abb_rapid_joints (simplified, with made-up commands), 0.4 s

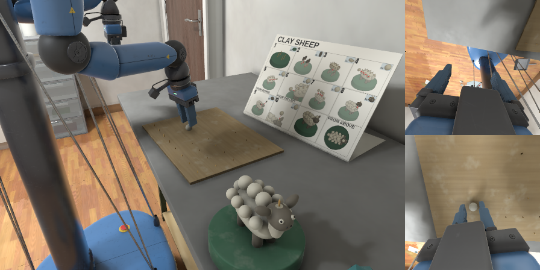R joints -29 -14 98 -3 -74 14, 344 -78 44, 17 4 -98, 27 -96 0, 31. L joints 0 -40 142 0 -106 0, 177 216 201, -7 0 -100, 0 -100 0, 94. Torso joints 831. Base. Camera 59 -916 454, 32 82 -47, 92 -38 -4
T_ROB_R: MoveAbsJ [-29.4,-14.0,98.0,-2.6,-74.4,14.1], v10, fine, tool0;
T_ROB_R: g_MoveTo 31.2;
T_ROB_L: MoveAbsJ [-0.2,-40.2,142.2,-0.2,-106.0,0.3], v10, fine, tool0;
T_ROB_L: g_MoveTo 94.0;
Set_torso [830.9];
Set_base [0.0,0.0,0.0];

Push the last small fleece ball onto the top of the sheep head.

T_ROB_R: MoveAbsJ [-29.5,-13.5,94.1,-2.6,-71.0,14.2], v50, fine, tool0;
T_ROB_L: MoveAbsJ [-0.2,-40.2,142.1,-0.2,-106.0,0.3], v10, fine, tool0;
